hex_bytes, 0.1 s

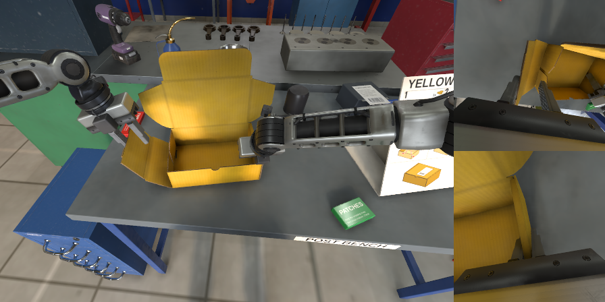R 81 475 405, -5 87 49, 99 0 11, 9. L -234 383 369, 28 96 3, 95 -29 11, 40. Base. Head 0 49. Camera 499, 0 75 66, 100 0 0

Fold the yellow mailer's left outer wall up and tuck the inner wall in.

800800800800800800F017F67F475F7C6806802A25800800800800800
